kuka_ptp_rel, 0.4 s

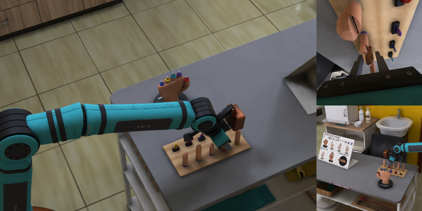R joints -9 8 99 5 48 -11, 812 137 44, 41 13 -90, -31 95 0, 35. Camera 501 -905 1480, 6 65 -75, 99 -13 -4

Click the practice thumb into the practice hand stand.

PTP_REL {A1 -0.05, A2 -0.05, A3 -0.23, A4 -0.20, A5 0.28, A6 0.41}
GRIP(0.5)
